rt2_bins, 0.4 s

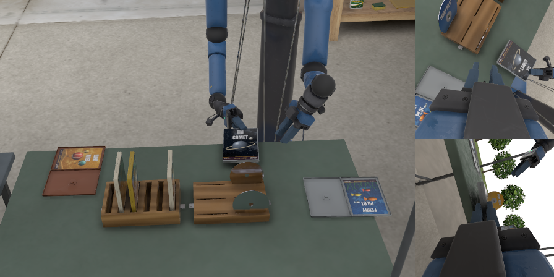R 398 66 36, 58 81 0, 4 -3 100, 13. L 567 294 206, 33 -43 -84, -66 -74 12, 28. Base. Camera 1883 748 1303, -68 -39 -63, -48 88 -2

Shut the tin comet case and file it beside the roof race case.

0 168 105 157 144 157 83 252 128 128 128 128 128 128 179 128 128 128
